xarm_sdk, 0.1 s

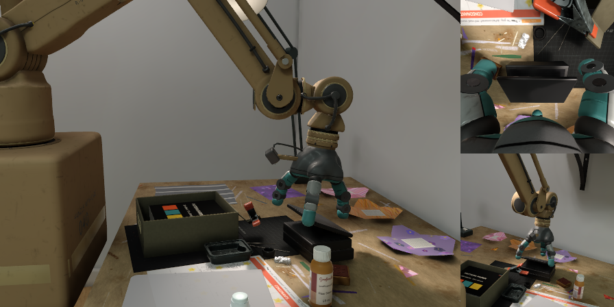R 607 -98 851, -16 -4 -99, 31 95 -9, 129, tips 0 -74 120, 65 38 120, -65 38 120. Camera 374 -851 1095, 10 98 -17, 99 -10 0
arm.set_servo_cartesian([606.6, -97.9, 850.7, -174.9, -8.2, 161.2])
arm.set_gripper_position(826)
arm.move_thumb(0.0, -74.3, 119.8)
arm.move_index(65.0, 37.5, 120.0)
arm.move_middle(-65.4, 37.7, 119.7)

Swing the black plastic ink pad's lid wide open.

arm.set_servo_cartesian([604.8, -98.6, 852.2, -176.1, -7.1, 161.3])
arm.set_gripper_position(831)
arm.move_thumb(0.0, -75.1, 119.6)
arm.move_index(64.6, 37.5, 119.7)
arm.move_middle(-64.7, 37.0, 119.7)
